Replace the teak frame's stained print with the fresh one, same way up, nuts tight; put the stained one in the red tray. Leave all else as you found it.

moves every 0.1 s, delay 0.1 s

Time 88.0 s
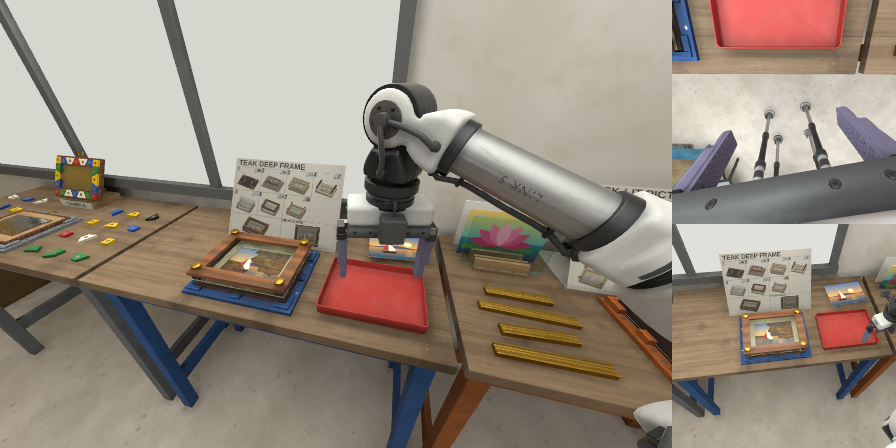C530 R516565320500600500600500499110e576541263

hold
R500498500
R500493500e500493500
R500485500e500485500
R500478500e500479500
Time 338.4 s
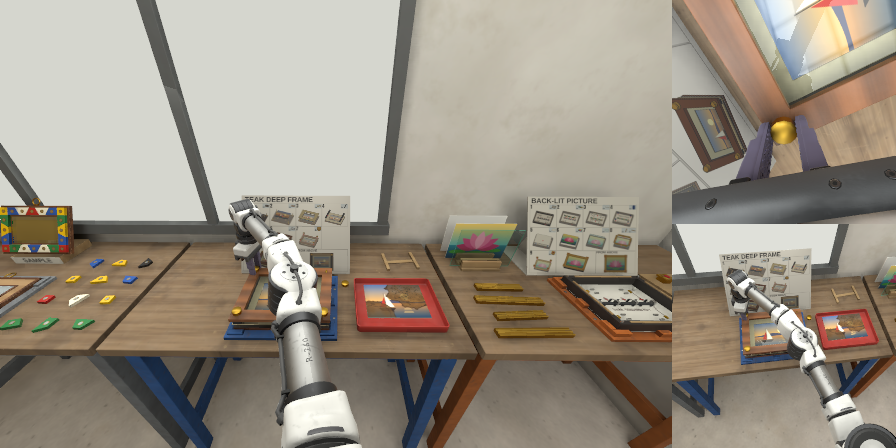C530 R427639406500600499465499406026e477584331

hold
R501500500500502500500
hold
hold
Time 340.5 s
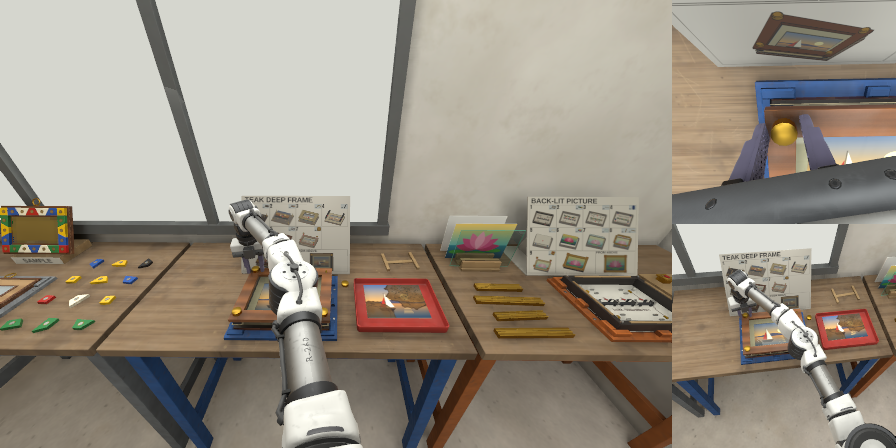C530 R427640406500600499595500530035e477584331

R500500500500440501500
R500500500499440501500
R501500500500439500500
R500500500500439500500e500496500
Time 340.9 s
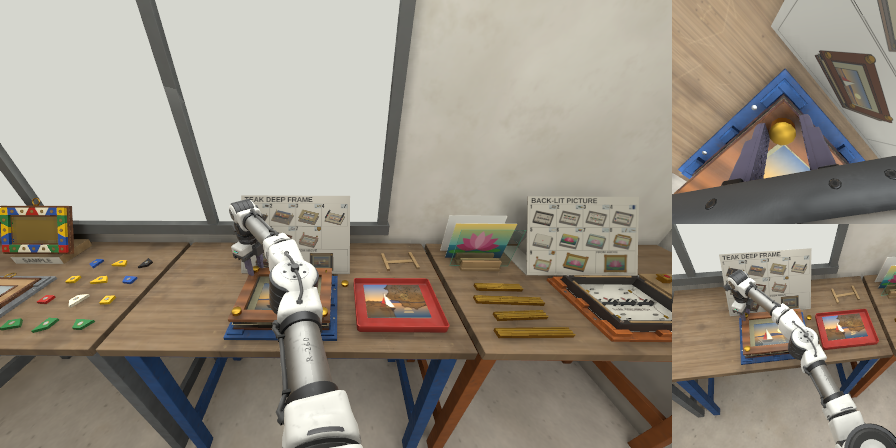C530 R427639406500600499540501592035e478584331

R500500500500440500500
R500499500500440500500
R500500500500439500500
R500500501500443501486
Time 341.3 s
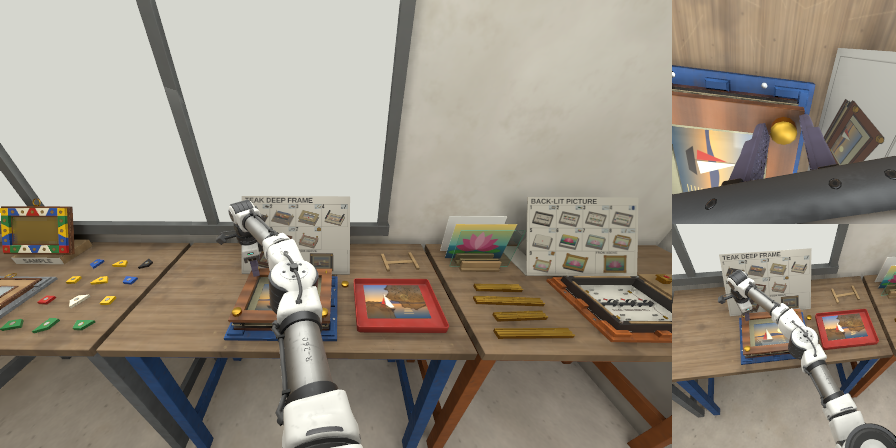C530 R427640406500600499457501590035e478584331

R500500500500464500500
R500500500500486500500
hold
hold
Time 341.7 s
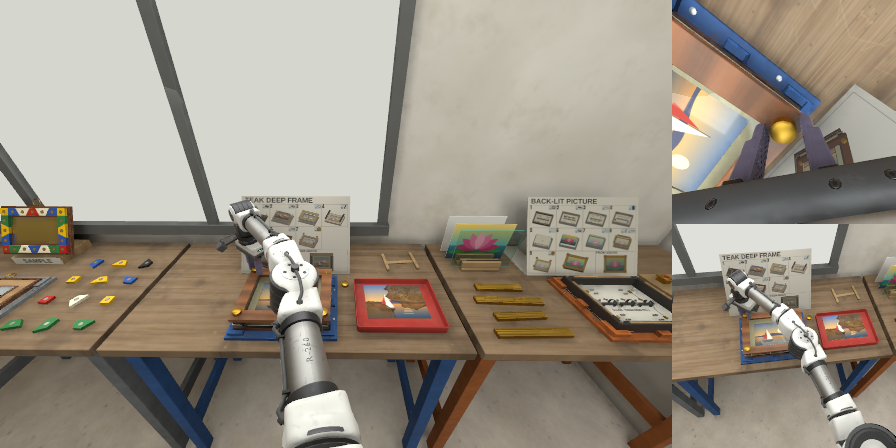C530 R427640406500600499423501564026e478584331

R500500500500500500500
R500500500500504500500
R500500500500524500500
R500500500500545500500
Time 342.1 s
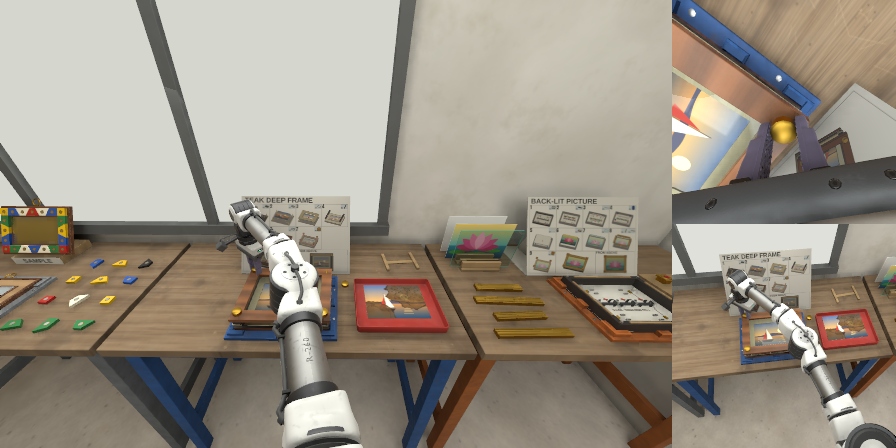C530 R427640406500600499431501573026e478584331

R499500500500557500500
R499500500500560499500e498496499
R499500501500561499500
R499500501500561499500
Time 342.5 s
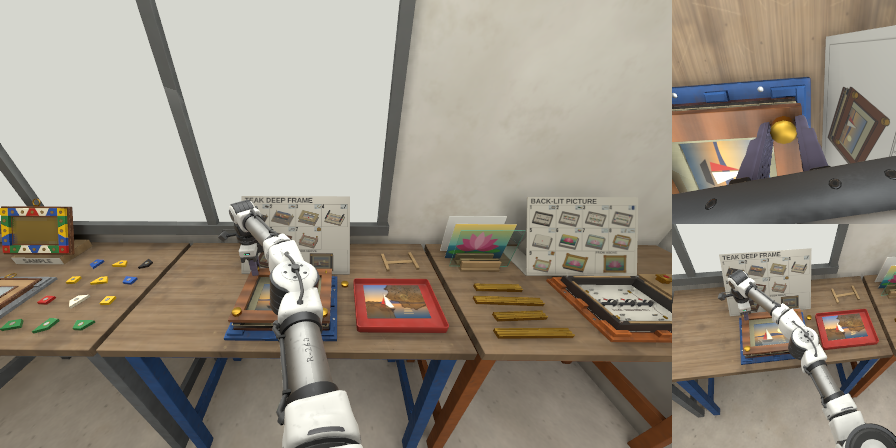C530 R427640406501600499507501600026e477584331

R499500501501561500500
R499500501501560500500
R499500501501560500500
R499500502501560500500
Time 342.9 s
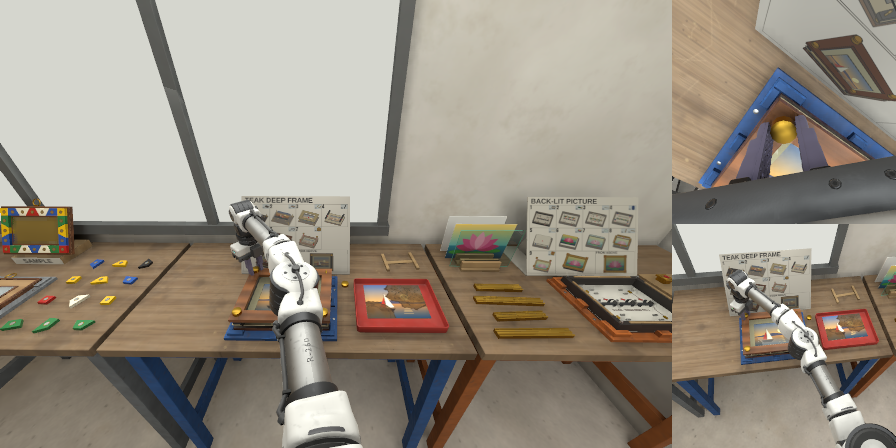C530 R427640405500600499573501568026e478584331

R500501502501561499500e499497500
R500501502501561499500
R500501502501561499500
R500501502501560499500
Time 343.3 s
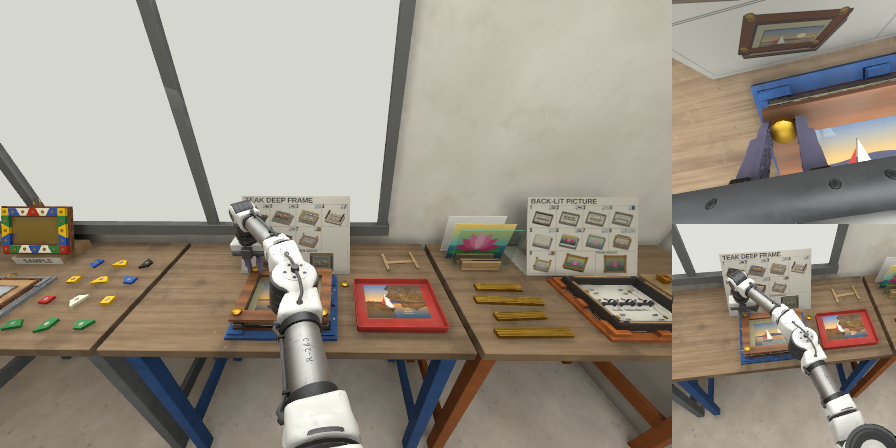C530 R427640405500600499598500478026e478584331

R500501502501560499500e499498500
R501500502500561499500
R501500502500561499500
R501500502501561499500
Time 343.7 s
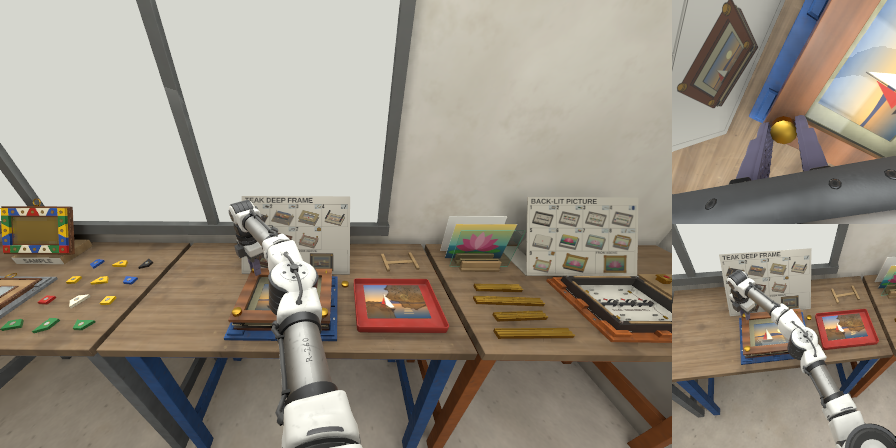C530 R427640406500600499557499418026e477584331

R501500501501561499500
R501500501501561499500e501499501
R501500501501560499500
R501501501501556499510
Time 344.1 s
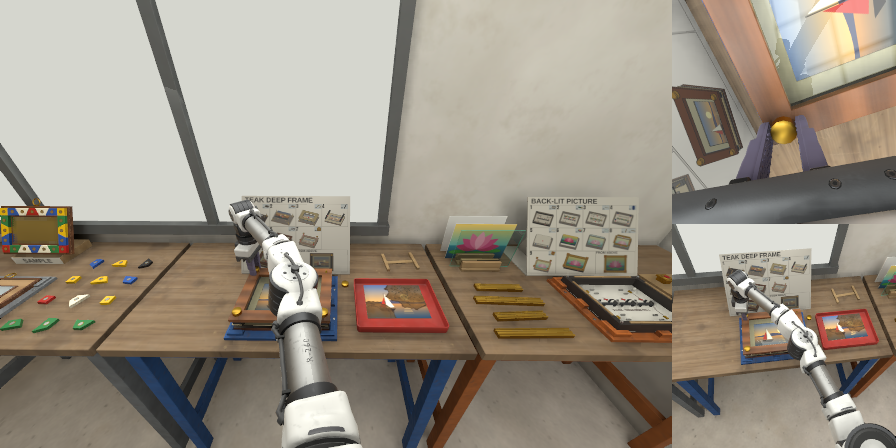C530 R427640406500600499465499406026e477584331

R501500501500536499509
R501500501500514500500
hold
hold
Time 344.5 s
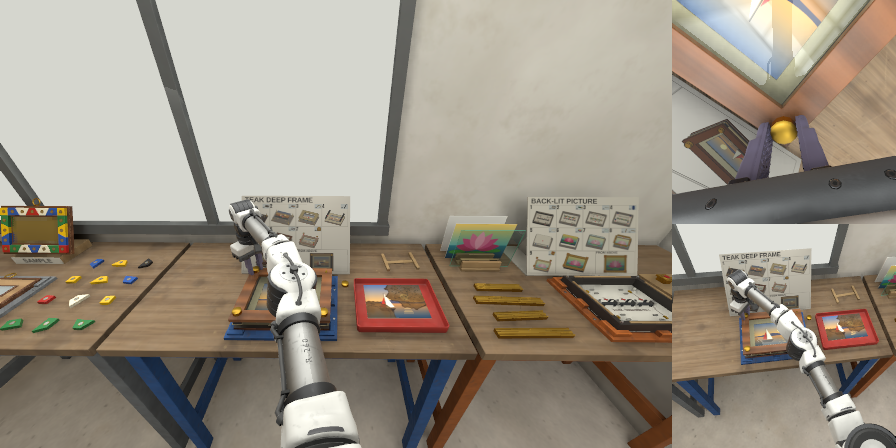C530 R427640406500600499437499422034e477585331

R499500499
hold
hold
hold
R500500500500477500500
